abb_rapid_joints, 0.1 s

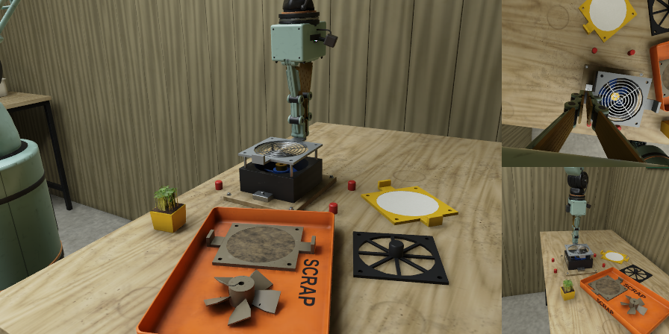R joints 47 35 109 0 36 43, 521 -532 129, 0 0 -100, -100 1 0, 5. Torso joints 148. Base. Camera -371 -1000 408, 77 53 -35, 55 -83 -5
MoveAbsJ [47.3,35.1,108.8,0.0,35.9,42.9], vmax, fine, tool0;
g_MoveTo 5.5;
Set_torso [147.9];
Set_base [0.0,0.0,0.0];

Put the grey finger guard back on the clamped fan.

MoveAbsJ [47.3,35.8,109.2,-0.1,34.9,43.1], vmax, fine, tool0;
g_MoveTo 0.0;
Set_base [-0.1,0.0,0.0];
